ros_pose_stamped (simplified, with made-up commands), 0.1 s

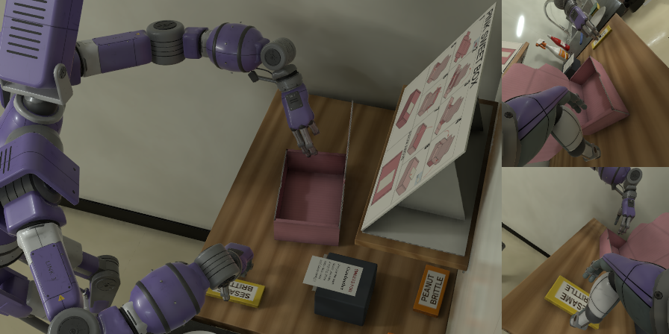R 454 -277 887, 0 0 -100, 44 90 0, 72, tips 15 4 125, 24 90 126, 6 91 126, -10 40 66. L 683 76 947, 38 5 -93, 3 100 6, 77, tips 15 -5 125, 23 -96 125, 6 -98 125, -10 -40 65. Base. Camera 418 -1266 2304, 6 68 -73, 99 -13 -4
right_pose: {position: {x: 0.4539, y: -0.2768, z: 0.8866}, orientation: {x: -0.225, y: -0.974, z: -0.001, w: 0.001}}
right_gripper: {position: 0.0719}
right_thumb: {thumb_x: 0.0149, thumb_y: 0.0037, thumb_z: 0.1245}
right_index: {index_x: 0.0236, index_y: 0.0905, index_z: 0.1256}
right_middle: {middle_x: 0.0063, middle_y: 0.0906, middle_z: 0.1256}
right_ring: {ring_x: -0.0097, ring_y: 0.0404, ring_z: 0.0662}
left_pose: {position: {x: 0.6833, y: 0.0755, z: 0.9470}, orientation: {x: 0.022, y: 0.981, z: 0.028, w: 0.191}}
left_gripper: {position: 0.0767}
left_thumb: {thumb_x: 0.0154, thumb_y: -0.0053, thumb_z: 0.1246}
left_index: {index_x: 0.0233, index_y: -0.0964, index_z: 0.1254}
left_middle: {middle_x: 0.0058, middle_y: -0.0976, middle_z: 0.1251}
left_ring: {ring_x: -0.0099, ring_y: -0.0401, ring_z: 0.0648}
base: {forward: 0.0000, left: 0.0000, turn_left: 0.000}

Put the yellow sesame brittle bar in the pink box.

right_pose: {position: {x: 0.4539, y: -0.2768, z: 0.8870}, orientation: {x: -0.225, y: -0.974, z: -0.001, w: 0.000}}
right_gripper: {position: 0.0720}
right_thumb: {thumb_x: 0.0150, thumb_y: 0.0039, thumb_z: 0.1243}
right_index: {index_x: 0.0236, index_y: 0.0903, index_z: 0.1256}
right_middle: {middle_x: 0.0064, middle_y: 0.0911, middle_z: 0.1256}
left_pose: {position: {x: 0.6859, y: 0.0839, z: 0.9545}, orientation: {x: -0.052, y: 0.986, z: 0.006, w: 0.156}}
left_gripper: {position: 0.0833}
left_thumb: {thumb_x: 0.0154, thumb_y: -0.0001, thumb_z: 0.1244}
left_index: {index_x: 0.0233, index_y: -0.0974, index_z: 0.1254}
left_middle: {middle_x: 0.0058, middle_y: -0.0986, middle_z: 0.1251}
left_ring: {ring_x: -0.0099, ring_y: -0.0401, ring_z: 0.0650}
base: {forward: 0.0000, left: 0.0001, turn_left: 0.000}
